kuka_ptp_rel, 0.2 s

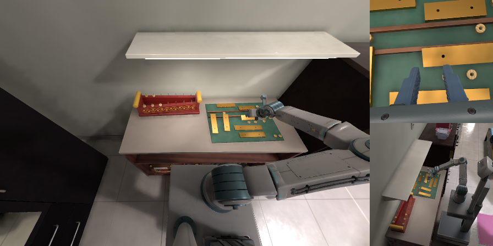R joints 89 69 68 113 90 -33 23, 527 -299 100, 51 2 -86, 5 -100 0, 32. Torso joints 534. Base. Camera -5 150 774, 57 0 -82, 1 -100 0

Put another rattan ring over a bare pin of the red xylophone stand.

PTP_REL {A1 0.74, A2 2.95, A3 -1.57, A4 -2.97, A5 0.33, A6 0.64, A7 -4.50}
